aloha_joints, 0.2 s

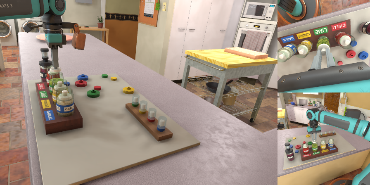R joints -42 -14 101 0 93 38, 395 295 182, 0 0 -100, -7 100 0, 15. Camera 345 -563 432, 42 82 -40, 90 -42 9
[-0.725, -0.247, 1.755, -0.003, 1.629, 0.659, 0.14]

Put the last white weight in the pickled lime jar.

[-0.723, -0.251, 1.787, -0.003, 1.603, 0.657, 0.00]
